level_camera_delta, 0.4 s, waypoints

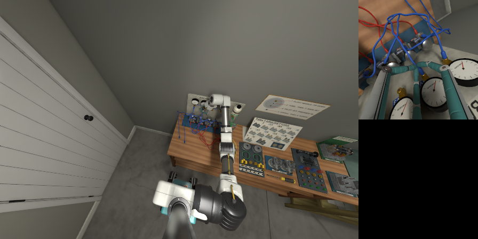R 227 950 667, -14 94 32, -23 -35 91, 7, tips 0 -11 199, 12 -4 200, -3 -5 198. Base. Camera 1184, 0 86 51, 100 0 0

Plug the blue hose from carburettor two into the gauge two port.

R499501496502501500538t500531487i461488480m533488482 B500500500
